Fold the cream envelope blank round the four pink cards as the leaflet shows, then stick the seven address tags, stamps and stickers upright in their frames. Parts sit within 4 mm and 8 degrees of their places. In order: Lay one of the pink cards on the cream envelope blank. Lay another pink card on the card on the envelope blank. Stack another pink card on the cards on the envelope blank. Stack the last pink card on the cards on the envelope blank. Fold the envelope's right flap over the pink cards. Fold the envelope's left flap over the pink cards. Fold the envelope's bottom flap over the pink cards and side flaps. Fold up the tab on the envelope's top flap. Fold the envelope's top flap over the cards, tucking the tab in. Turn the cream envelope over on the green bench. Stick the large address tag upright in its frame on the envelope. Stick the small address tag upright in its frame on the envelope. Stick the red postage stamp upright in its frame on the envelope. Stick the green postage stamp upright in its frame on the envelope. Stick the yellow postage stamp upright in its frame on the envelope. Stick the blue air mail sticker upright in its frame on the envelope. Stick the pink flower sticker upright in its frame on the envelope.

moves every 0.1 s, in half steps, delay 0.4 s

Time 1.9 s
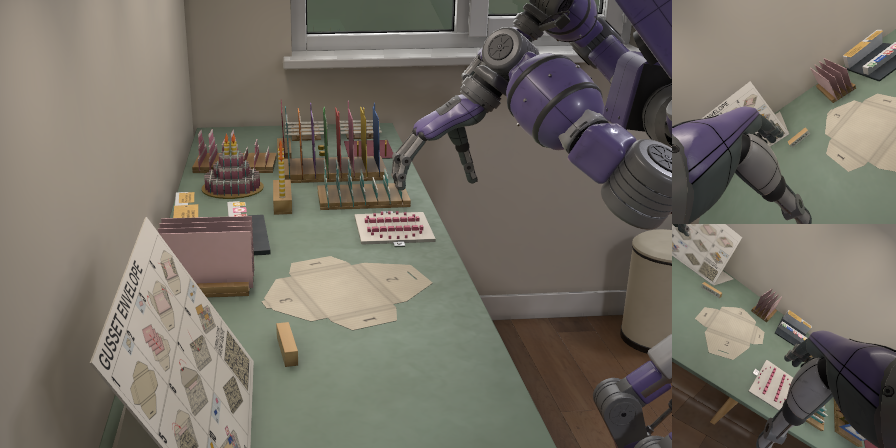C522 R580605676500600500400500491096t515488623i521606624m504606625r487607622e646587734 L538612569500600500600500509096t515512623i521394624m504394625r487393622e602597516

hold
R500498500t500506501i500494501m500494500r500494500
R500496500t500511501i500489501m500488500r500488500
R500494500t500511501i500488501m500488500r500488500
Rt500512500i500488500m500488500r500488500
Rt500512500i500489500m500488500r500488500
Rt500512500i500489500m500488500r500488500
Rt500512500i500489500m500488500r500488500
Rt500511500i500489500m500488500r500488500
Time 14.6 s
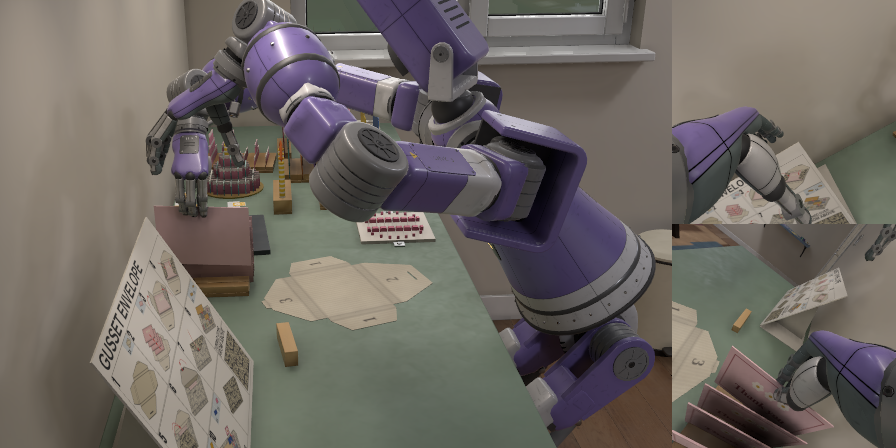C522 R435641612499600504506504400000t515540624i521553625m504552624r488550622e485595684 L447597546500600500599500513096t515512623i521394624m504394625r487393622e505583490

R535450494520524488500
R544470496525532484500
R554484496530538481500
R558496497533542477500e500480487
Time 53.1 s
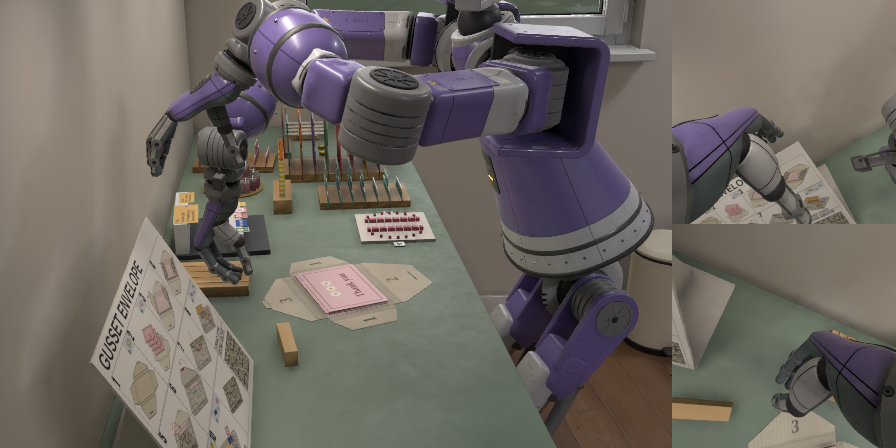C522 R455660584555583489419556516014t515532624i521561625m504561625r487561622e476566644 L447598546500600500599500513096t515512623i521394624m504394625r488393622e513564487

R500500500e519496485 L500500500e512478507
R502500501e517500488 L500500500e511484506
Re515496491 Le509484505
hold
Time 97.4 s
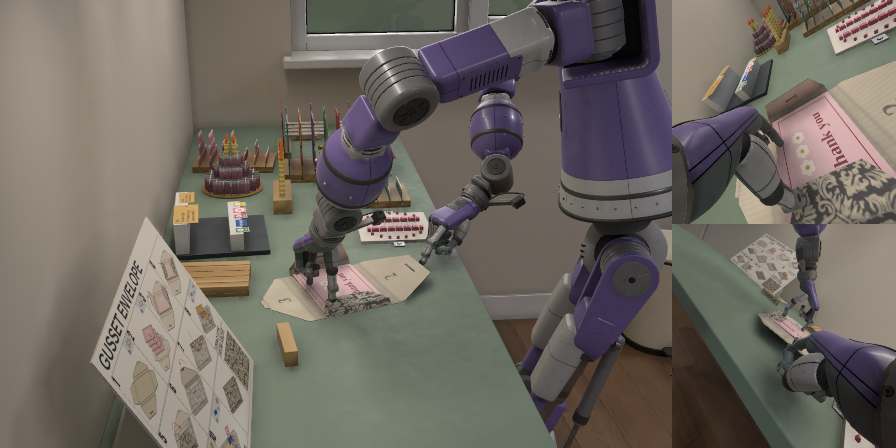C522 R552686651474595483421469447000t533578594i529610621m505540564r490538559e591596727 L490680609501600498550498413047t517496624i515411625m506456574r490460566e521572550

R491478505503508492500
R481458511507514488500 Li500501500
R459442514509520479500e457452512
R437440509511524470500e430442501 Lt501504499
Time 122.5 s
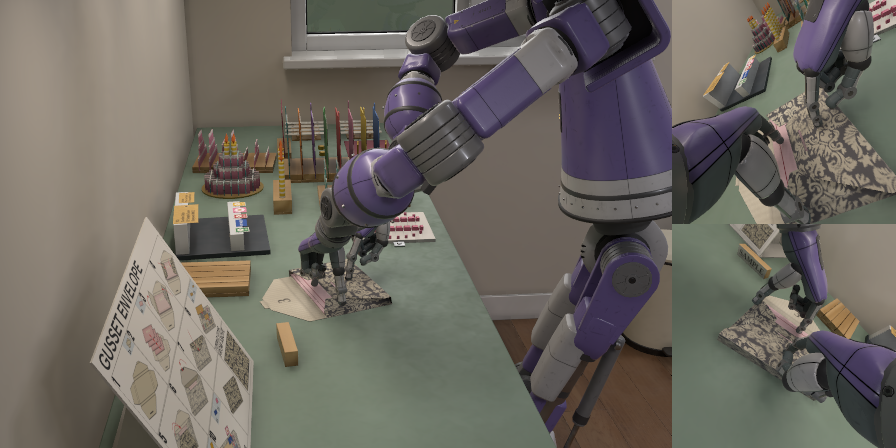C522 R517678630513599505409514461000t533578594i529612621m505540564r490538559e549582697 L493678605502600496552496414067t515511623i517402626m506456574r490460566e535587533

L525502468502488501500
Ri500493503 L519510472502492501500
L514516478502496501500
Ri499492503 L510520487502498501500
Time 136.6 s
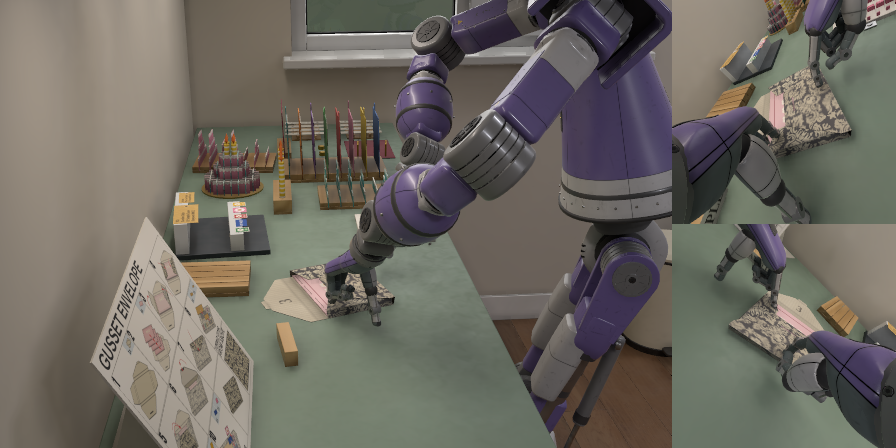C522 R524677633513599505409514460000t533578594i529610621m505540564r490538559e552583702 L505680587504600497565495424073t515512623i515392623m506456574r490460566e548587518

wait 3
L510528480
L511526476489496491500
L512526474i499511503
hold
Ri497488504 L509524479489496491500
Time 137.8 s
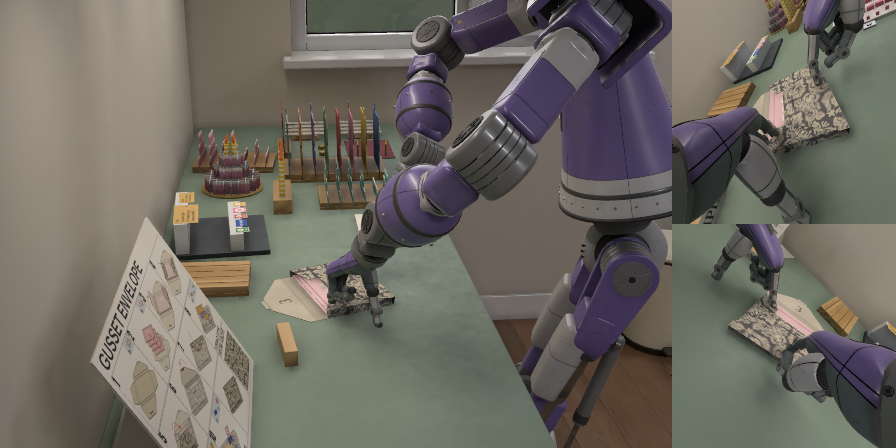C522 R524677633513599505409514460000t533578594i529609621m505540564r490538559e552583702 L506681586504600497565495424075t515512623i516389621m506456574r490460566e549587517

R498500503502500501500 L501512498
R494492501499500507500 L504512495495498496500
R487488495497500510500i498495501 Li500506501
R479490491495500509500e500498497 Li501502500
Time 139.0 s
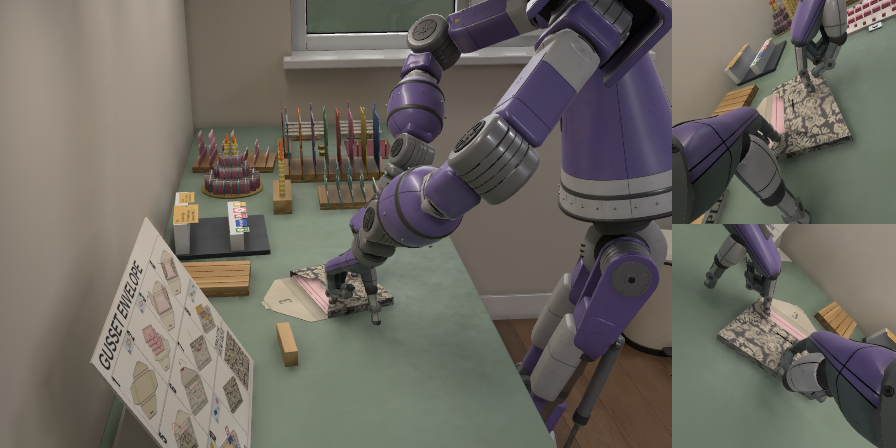C522 R517677631512599505409513460000t533578594i527601624m505540564r490538559e550582698 L505680588501600498567498426070t515512623i514398625m506456574r490460566e550588517

R504520501i502507499
Ri502508498 Li502494497
Li502494497
Ri503511497 L498512499
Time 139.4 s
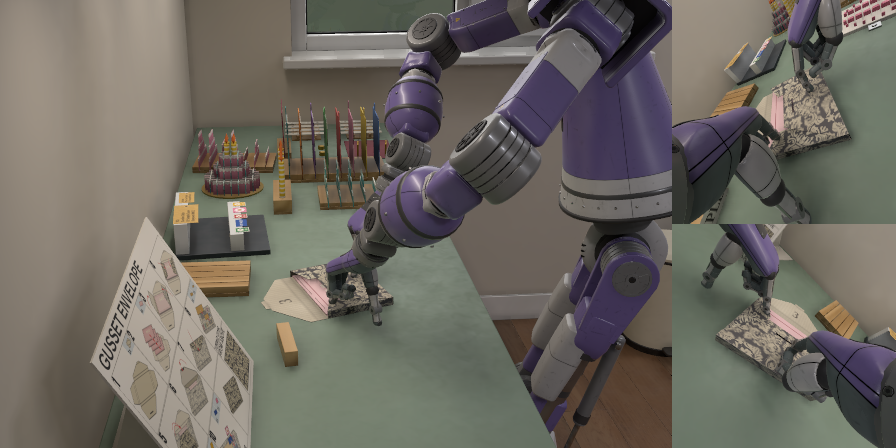C522 R517677631513599505409514460000t533578594i527600624m505540564r490538559e549581697 L505680587501600498567497426071t515512623i514396624m506456574r490460566e550588517

Ri503513496
Ri504514496 Li502494497
Ri503512495 Li502493497
Ri502509496
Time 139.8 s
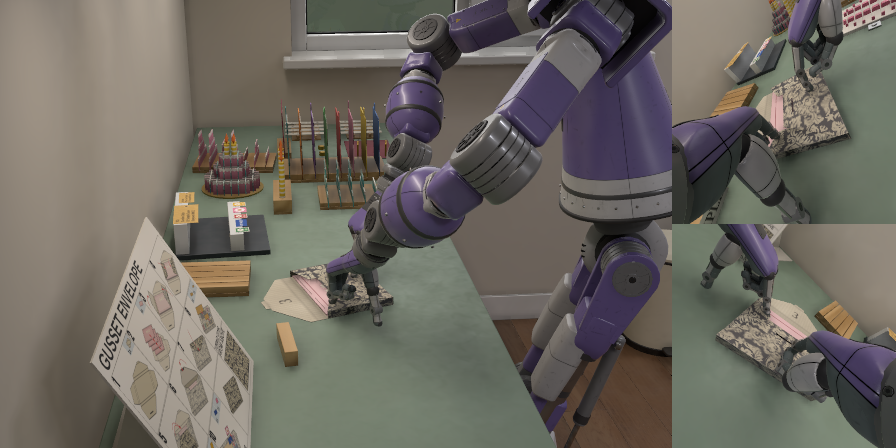C522 R517677630512599505409513460000t533578594i527601624m505540564r490538559e549581697 L506680587501600498567497426072t515512623i515394623m506456574r490460566e550588517

hold
Ri501503498 Li502493496
Ri500501499
Li502493496
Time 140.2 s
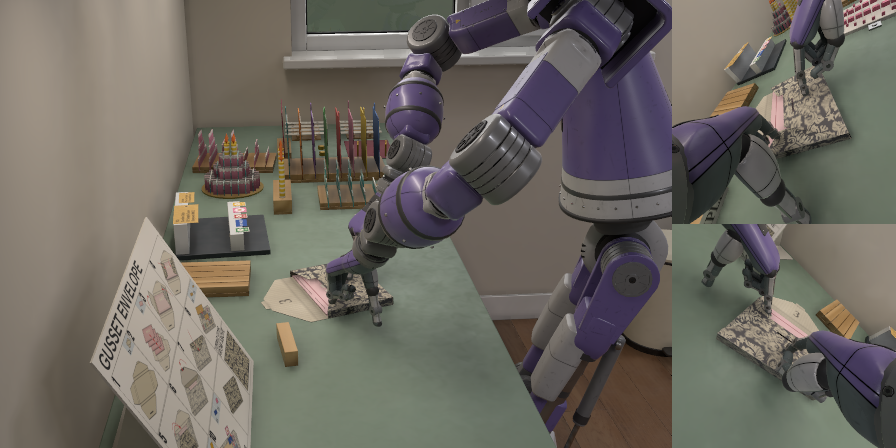C522 R517678630513599505409514460000t533578594i530614620m505540564r490538559e549582697 L505680587501600498567497426072t515512623i515394623m506456574r490460566e550588517

R502510501 L500508500
R503506502 L500504500
R503504502 L499492502497498498500t500489501i500504501
R504502501i500499501 L495474503498494499500t500484502i499512503
Ri499498501 L488462509500488497500t500484501i499513502
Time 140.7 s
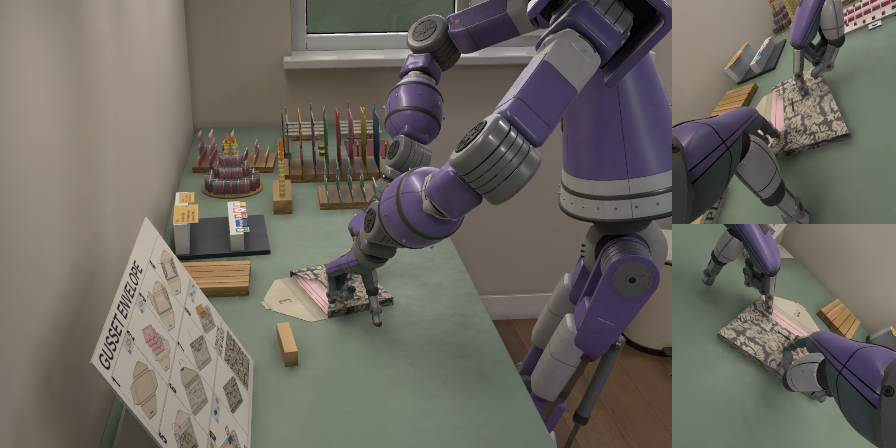C522 R517678630513599505410514460000t533578594i530616618m505540564r490538559e549582697 L505680587502600498567497426073t515512623i516393623m506456574r490460566e550588517

Ri499496502 L476462512501482496500t500486500i499511500
Ri499495502 L465474516501478496500t500488500i500506499
Ri499492504 L457484520504476495500t500488500i500508499
Ri499494503 L453490522504474495500t500488500i500511500
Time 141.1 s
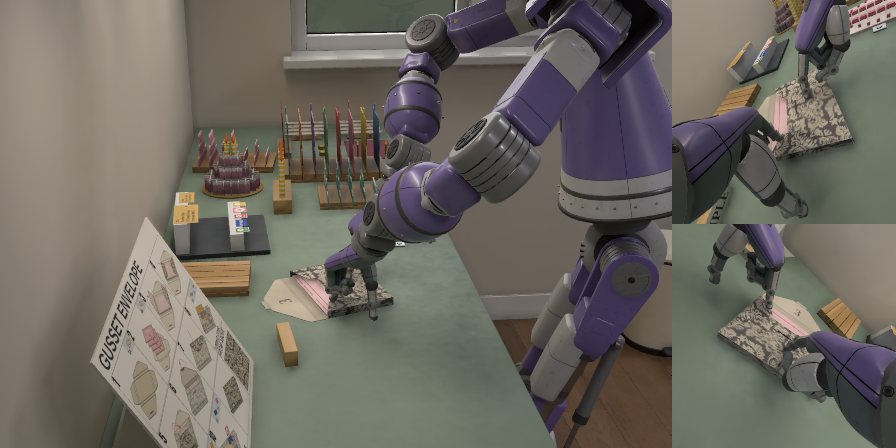C522 R518678631514599506410516460000t533578594i530617618m505540564r490538559e549581697 L504677587502600497569496428056t515500624i515403626m506456574r490460566e550587516

Ri499493503 L451492520502474497500t500490500i500511500
Ri498491503 L450492522502474497500t500492500i500512500e477510530
Ri498490504 L448494521505474497500t500499500i500512500
L448494521505474497500t500499500i500505500
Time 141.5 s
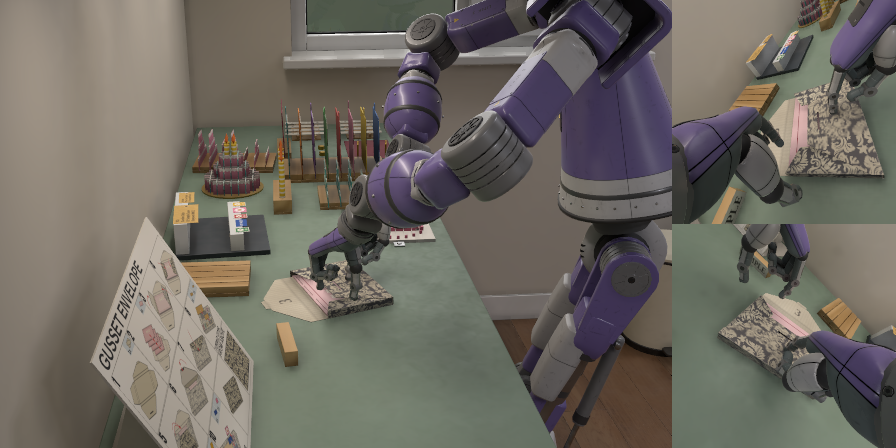C522 R518678630515599506410516460000t533578594i530615619m505540564r490538559e549581696 L497671591506600500580495440036t515485624i515413625m506456574r490460566e548587518

Ri499491503 L452494519504474498500t500502500i500502500
Ri499491503 L455494518502472497500t501491498i501509498m500500499r500500499
L460498512502466497500t500499500i500502500m500499500r499500500
Ri499491503 L468502503502460497500t501492499i501508499m500500499r500500499
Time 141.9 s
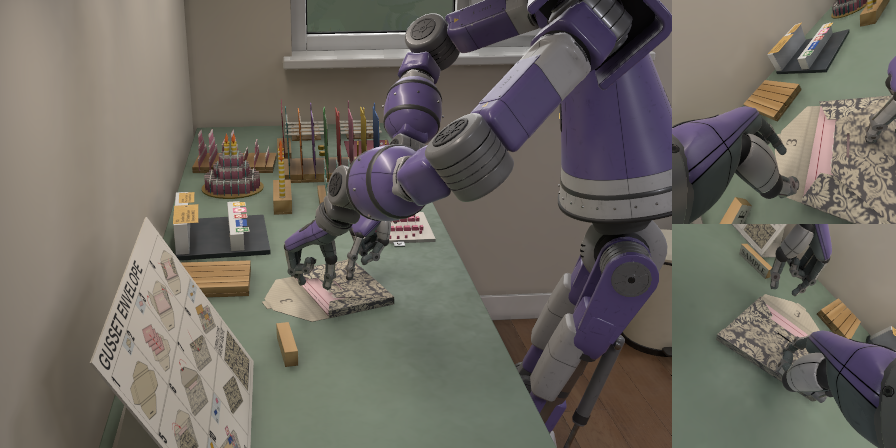C522 R517677630514599506410516460000t533578594i529613620m505540564r490538559e549581696 L486670596509600504590494456021t515477624i515428626m506457574r490460566e543590525

L475508493501454496500t501483495i502517495m500500497r500500497
L481512488499450494500t499502500i499498500m500500501r500500501
Ri499491503 L484514488499448494500e495516526
Ri499490503 L484514488501448496500t499512503i498488503m500500502r500500502
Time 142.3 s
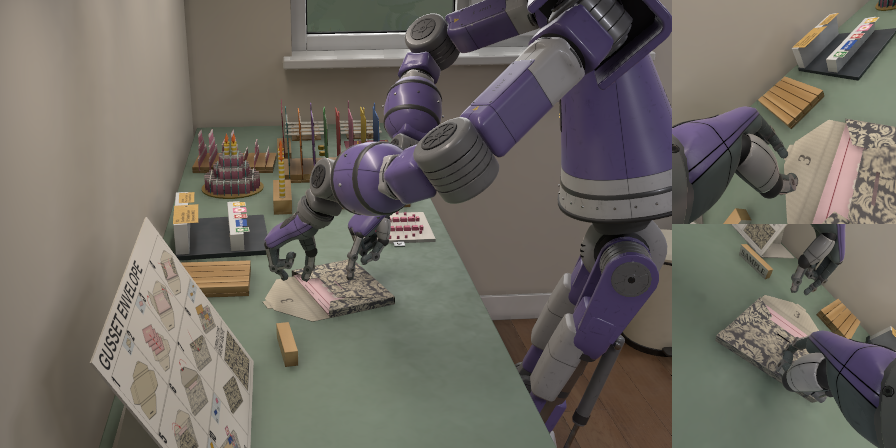C522 R517677630514599506410515460000t533578594i529611621m505540564r490538559e549581696 L477668599510599509597493477015t515474624i516432625m506456574r490460566e540593532

L486514489501452496500
L489514489499460494500
L492514491498474496500
L497514495500486497500
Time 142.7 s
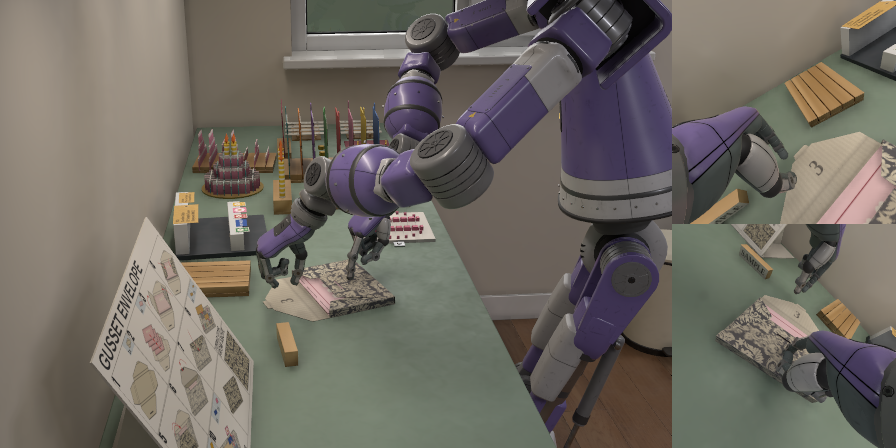C522 R517677630514599506410515460000t533578594i529611621m505540564r490538559e549581696 L473671597510599513598488513014t515473623i515433625m506456574r490460566e539597537

L501516496
L501516496501500498500
L501514496502500497500
L501512496
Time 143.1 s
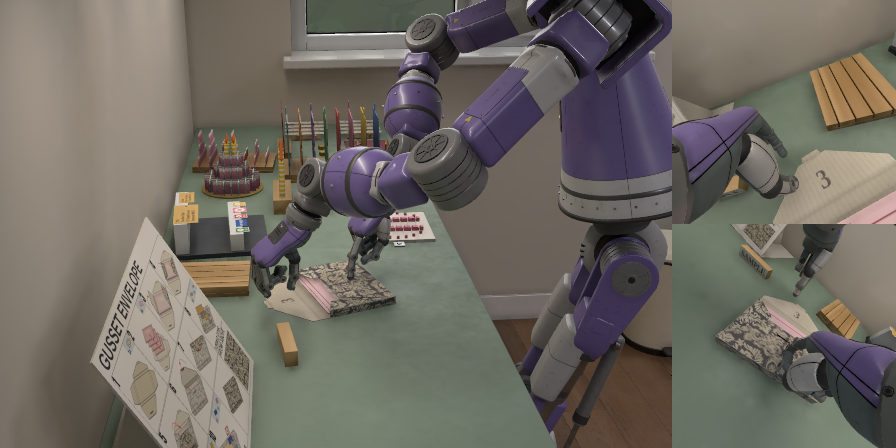C522 R517677630514599506410515460000t533578594i529610621m505540564r490538559e549581697 L471673595509598515592485537018t515476624i515431625m506456574r490460566e538600542

L501510496
hold
L500502500
hold
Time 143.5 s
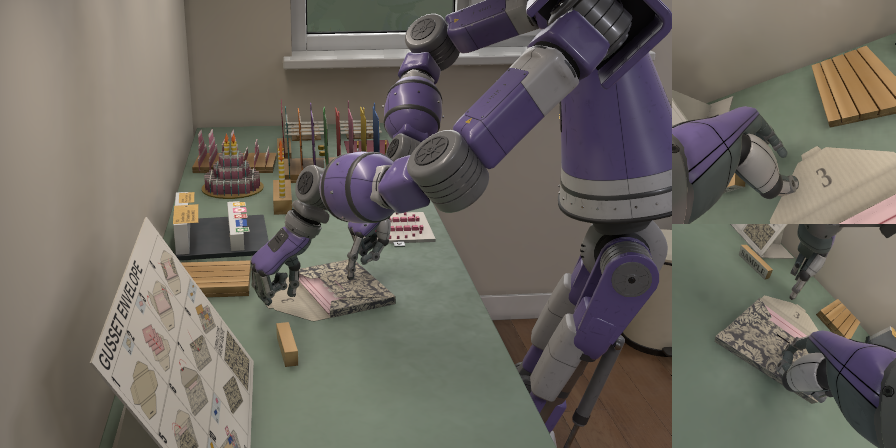C522 R517677630514599506410515460000t533578594i529610621m505540564r490538559e549581697 L471676594511598517591483538018t515476624i515431625m506456574r490460566e539601543

hold
L502502501500500497500
L504506501
R506510505 L509512502500502497500
R508512503 L513516503502502497500
L515516504502500497500
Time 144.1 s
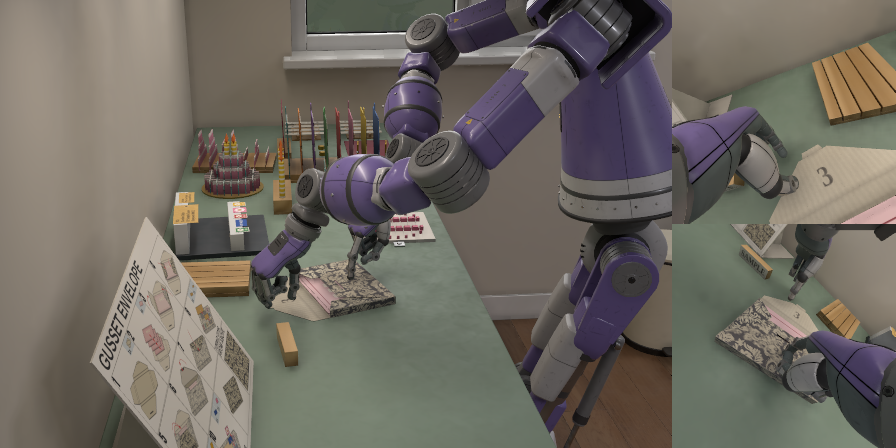C522 R517677630514599506410515460000t533578594i529610621m505540564r490538559e549581697 L472677593511598517591483538018t515476624i515431625m506456574r490460566e539601543

Ri498492503 L518512504501500496500
R505512504 L518506506
L517502508
L515498507
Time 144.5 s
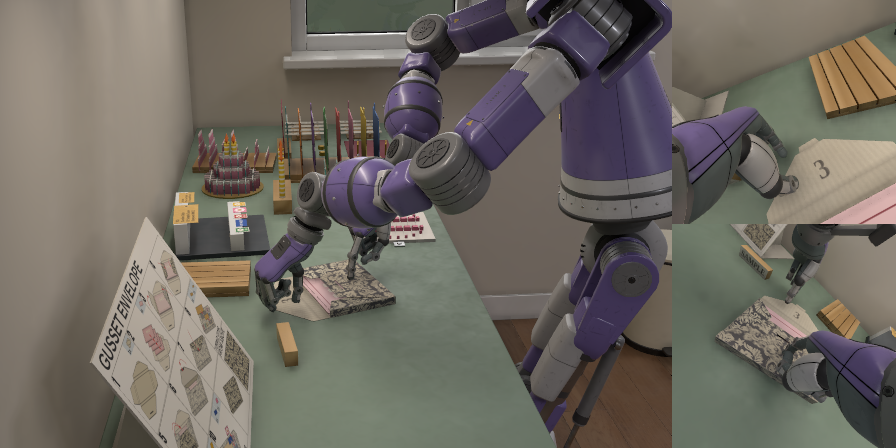C522 R517677630513599506410515460000t533578594i529610621m505540564r490538559e549581697 L474680594514598517591481537018t515476624i515431625m506456574r490460566e540602544

R506512505 L512494504
L508484503
Ri499493502 L508474503
L512464507i500505499e495486484
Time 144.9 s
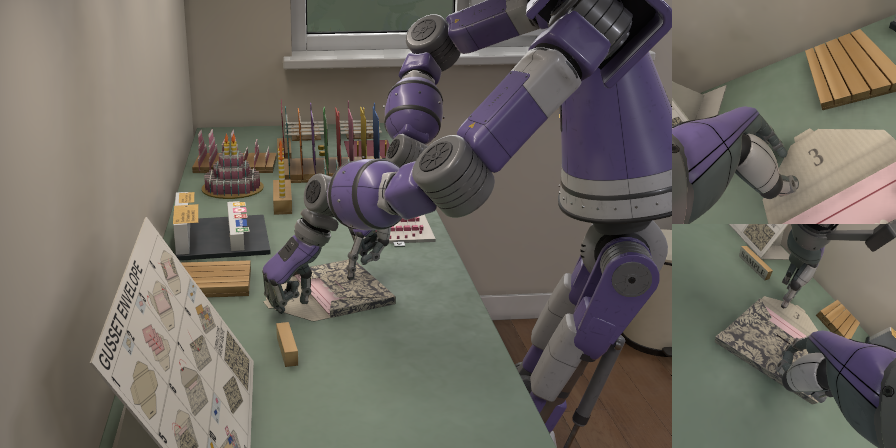C522 R517677630513599505410514460000t533578594i528609622m505540564r490538559e549581697 L477681595515597518590479537018t515476624i515430626m506456574r490460566e541603543

L517460511e496484482
L525462514i501507499e501488483
L526462515i501508499e501490486
L508466509
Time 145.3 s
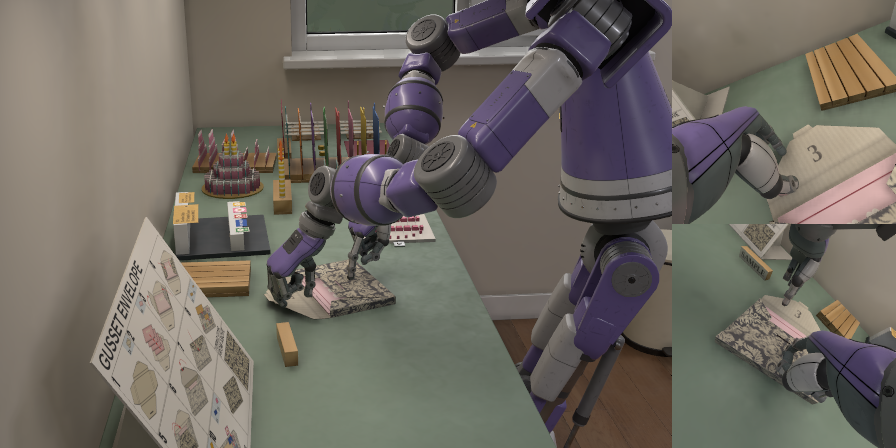C522 R517677630513599505410514460000t533578594i528609622m505540564r490538559e549582697 L479676596515597517590480538020t515476624i514427626m506456574r490460566e541602541

Ri500493502 L479474504i502509498
Ri500493502 L445502505
L424532509500500500500i501500500
L431548517500500503500i499496501
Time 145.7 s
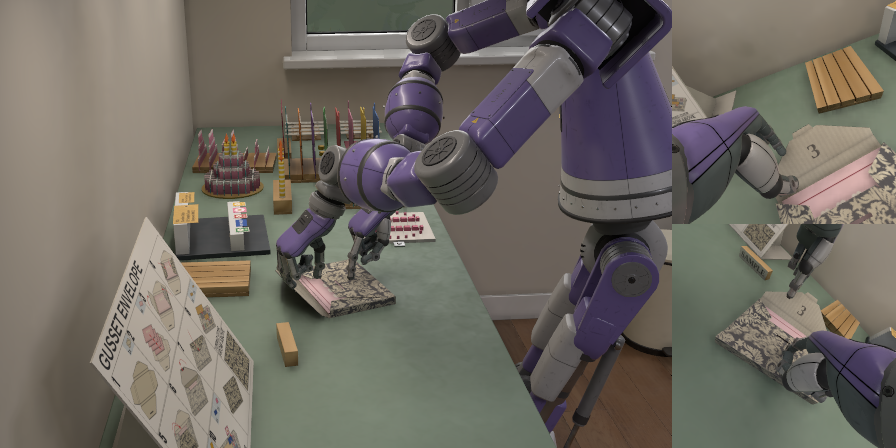C522 R517677630513599505410514460000t533578594i528609622m505540564r490538559e549582697 L484668598515597517590480538019t515476624i514429626m506456574r490460566e541599538

L448544521499500504500
Ri499494502 L472530513i499497501
hold
hold
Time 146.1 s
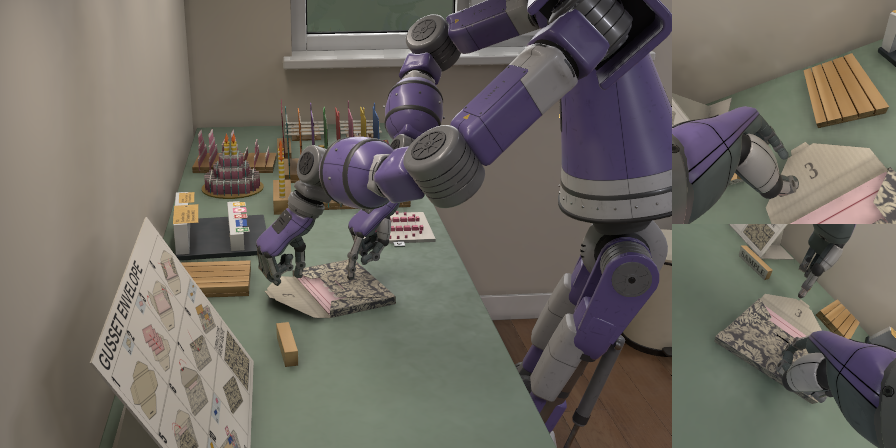C522 R517677630513599505410514460000t533578594i529609621m505540564r490538559e549582697 L473670599515597517590479537016t515476624i516435624m506456574r490460566e537599543

L500500500
L499504502
L499514502
R506514502 L500526500
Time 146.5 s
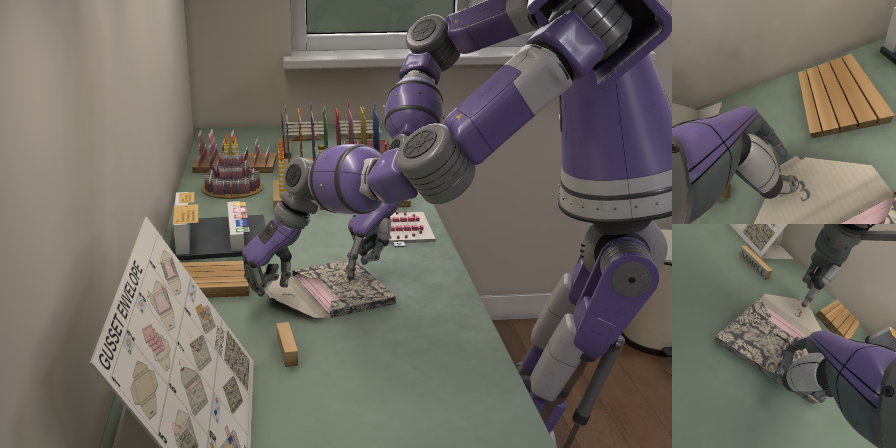C522 R517677630513599505410514460000t533578594i529610621m505540564r490538559e549582697 L467675602514598517591481537018t515476624i515431626m506456574r490460566e535601552

L506526502499500502500
L509520505499498504500
L511512506497498508500
L511508506495498513500
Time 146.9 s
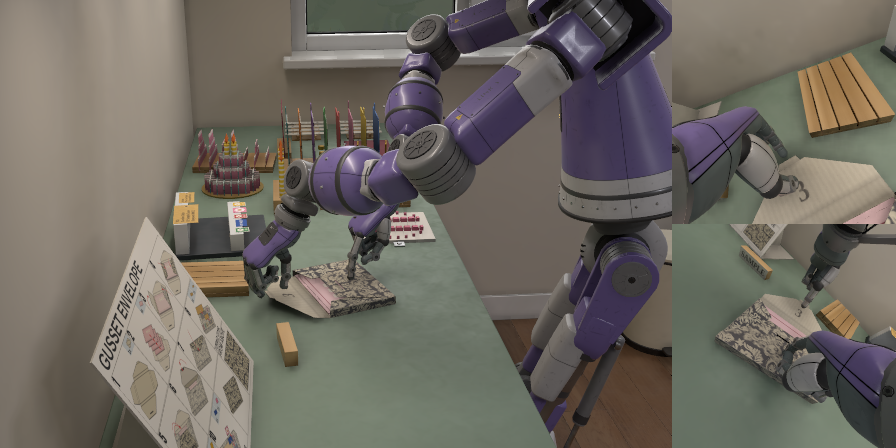C522 R517677630513599505410514460000t533578594i529609621m505540564r490538559e549582697 L467677602514598517591481537018t515476624i515431626m506456574r490460566e535601552

L509506505492498517500
Ri500495502 L508506503492498519500e508508496
L508506503492498517500i500502499
L508508503493498515500
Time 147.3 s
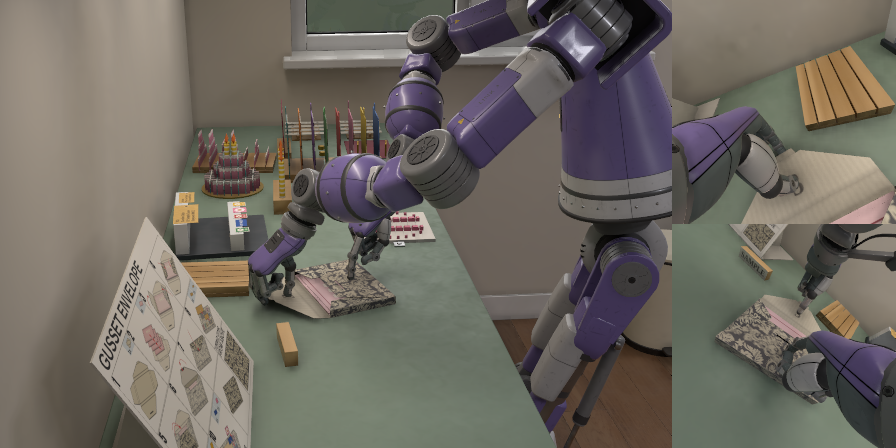C522 R517678630513599505410514460000t533578594i528609621m505540564r490538559e549582697 L469680603509598515591485539018t515476624i515431626m506456574r490460566e537603554

R505514504 L508506503496498512500
L508504503495500509500
L508502503t500504501i500503500
L506502505500500500500t500504501
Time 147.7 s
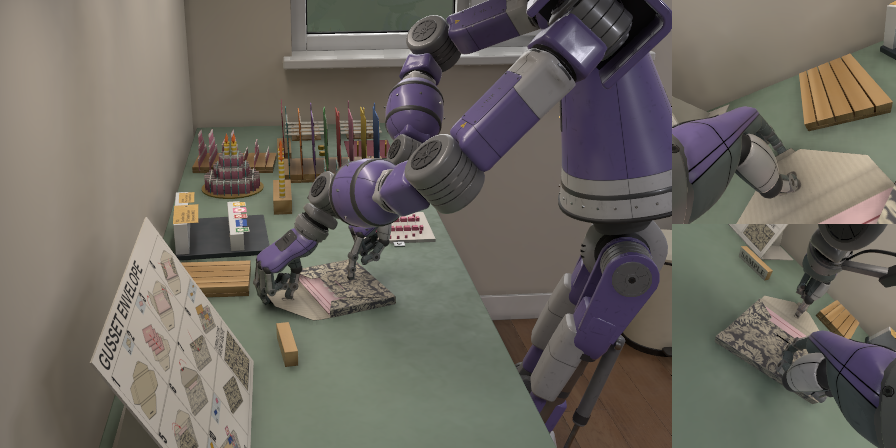C522 R517678630513599505409514460000t533578594i528610621m505540564r490538559e549582697 L470681603497599510591499540016t515474624i515429626m506456574r490460566e539605553

L505502504502500494500t500504501
L503502502505502491500t500504501i500503499
L502502501505502491500i500504499
Ri500496502 L502504501505500491500
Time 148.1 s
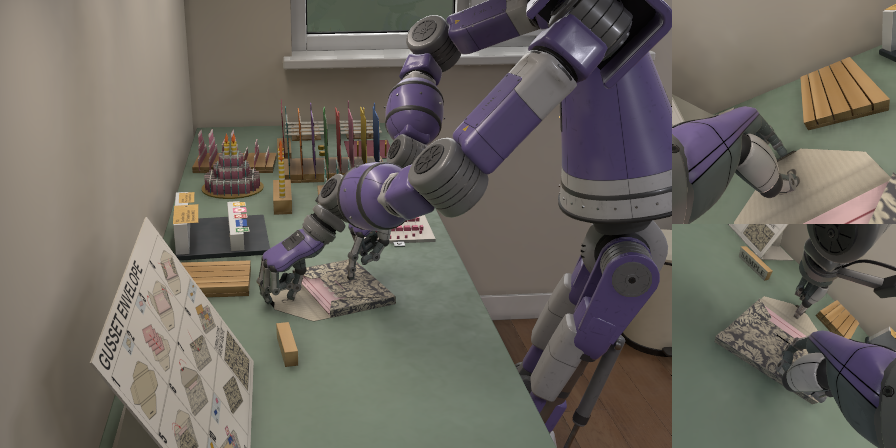C522 R517678630513599505410513460000t533578594i529609622m505540564r490538559e549582697 L471681604491599507591505541016t515474624i515429625m506456574r490460566e540607553

L502504501502500494500t501500500
Lt500498499
Ri500497501
Li501505499
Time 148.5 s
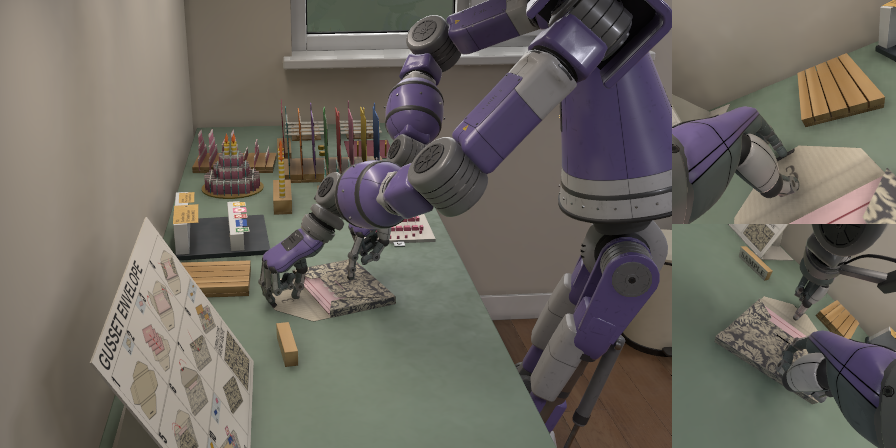C522 R517678630513599505410513460000t533578594i529609622m505540564r490538559e549582697 L472681604497599510592499540020t515478625i515430625m506456574r490460566e540606553

hold
hold
L498502499501500498500
L497498498501500496500i500504500
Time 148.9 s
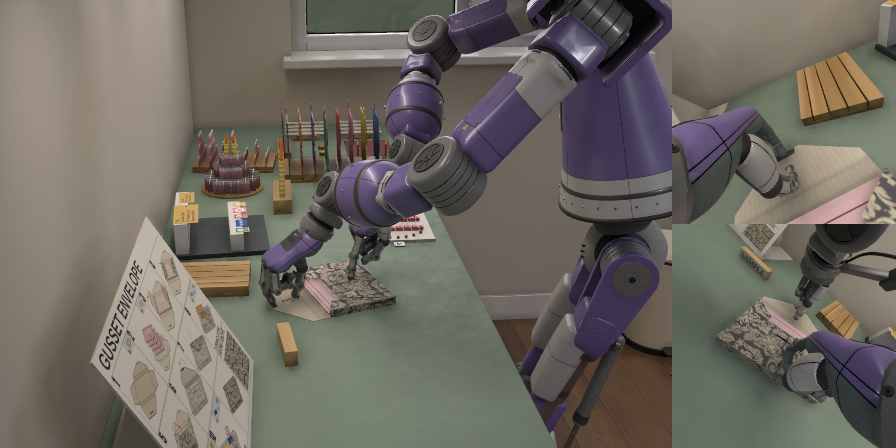C522 R517678630512599505410513460000t533578594i529609622m505540564r490538559e549582697 L473681604498599511592497540018t515476624i515430625m506456574r490460566e540606553

L491490495502500491500i500503500
L488482493504502488500
L486472482508502483500i500499500
Ri500497500 L489466469510502477500i500497500
L492464461510502477500
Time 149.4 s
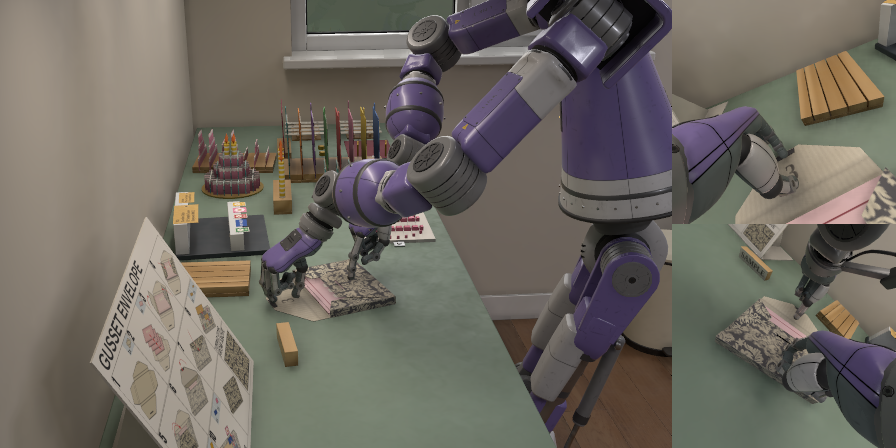C522 R517678630513599505409513460000t533578594i529610622m505540564r490538559e549582697 L473681604500599511592495540016t515476624i515433625m506456574r490460566e540606553

L498470463510504480500
R506512502i500496501 L500480474507502488500
L500492487502500494500
hold
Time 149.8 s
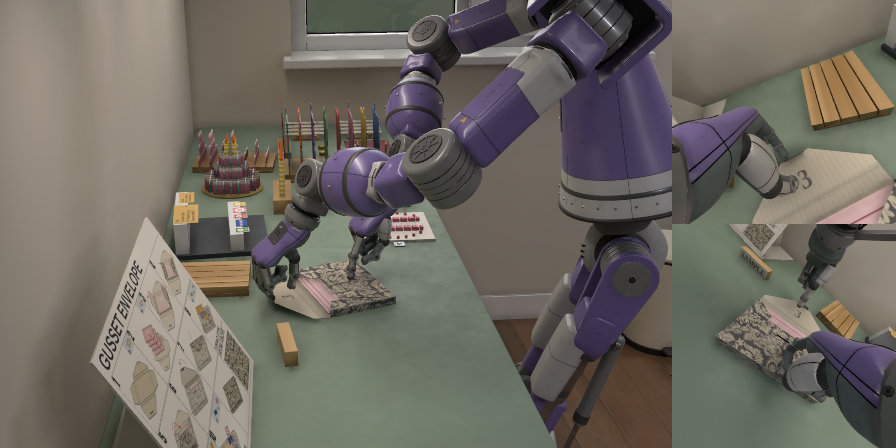C522 R517678630513599505410514460000t533578594i529610621m505540564r490538559e549582697 L471675600513598517591481538017t515476624i516432625m506456574r490460566e537602549

Ri500495502
hold
hold
hold
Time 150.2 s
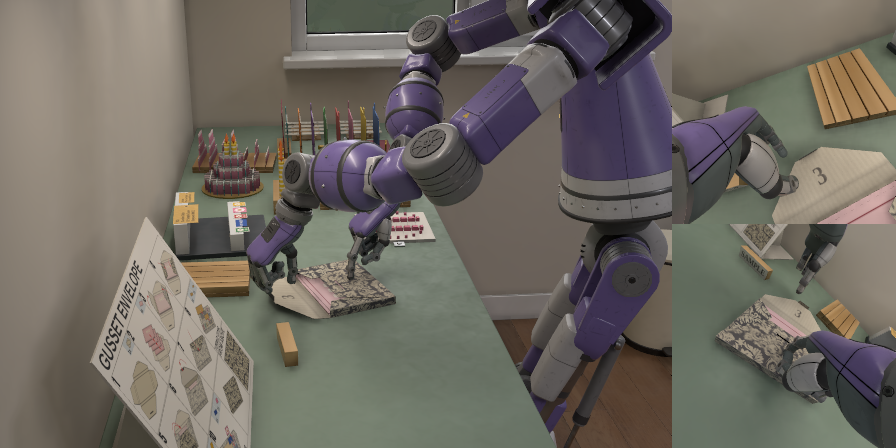C522 R518678630513599505410514460000t533578594i529610620m505540564r490538559e549582697 L471671595521596521589473536017t515476624i516431625m506456574r490460566e537598544

Ri500495503 L498504499
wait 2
Ri500496502
hold
Ri501497501 L501502496501500496500
Ri501498501 L511502483507502485500
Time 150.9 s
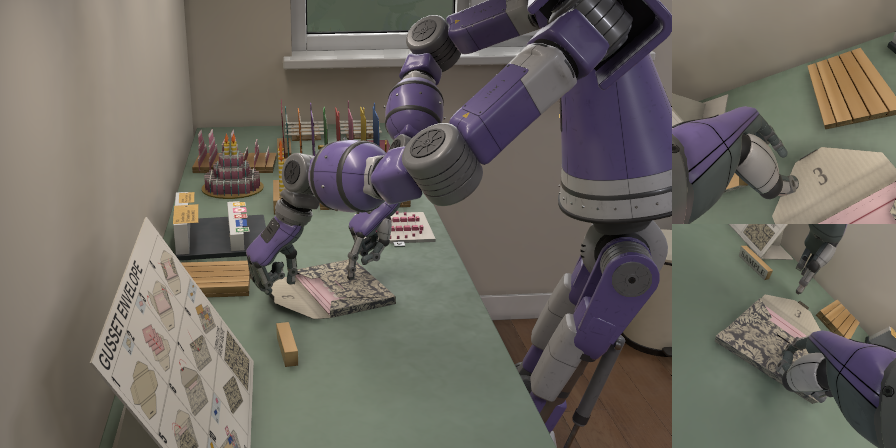C522 R518678630513599505410514460000t533578594i529610621m505540564r490538559e549582697 L471671595521596520589473536017t515476624i516431625m506456574r490460566e537599544

L519504472511504473500
L524518473515504468500
L522534482516504467500
R503514502i500497501 L518544494513504470500
Ri500496501 L515536504510502475500
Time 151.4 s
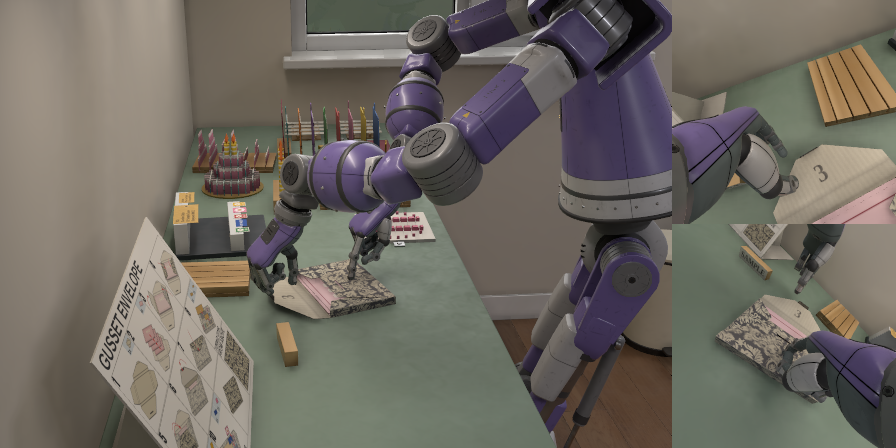C522 R518678630513599505409514460000t533578594i529610622m505540564r490538559e549582697 L472671594525594522588468535017t515476624i516431625m506456574r490460566e537598543

L512520507505502484500
Ri500498500 L512502507503502492500
L513490505e501494486
Ri500497500 L516484505
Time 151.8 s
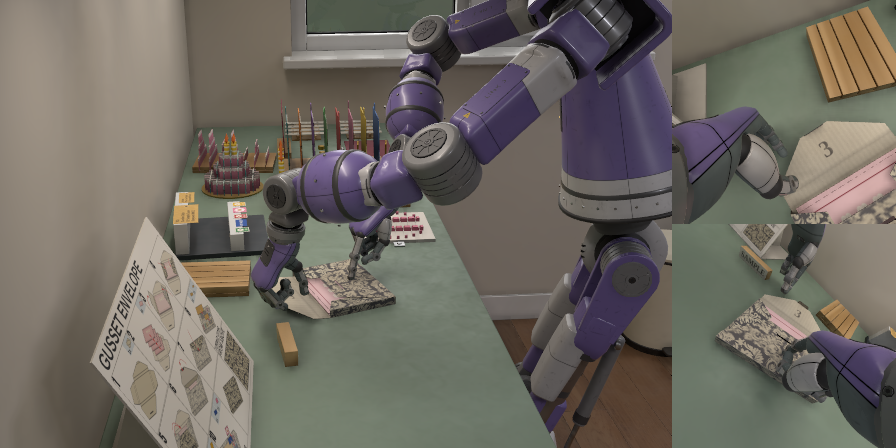C522 R518678630513599505409514460000t533578594i529610622m505540564r490538559e549582697 L478677590546583530579446528017t515476624i516431625m506456574r490460566e536599545

L518478509
L524478511
L529476512
L530476513500500500500i499501500
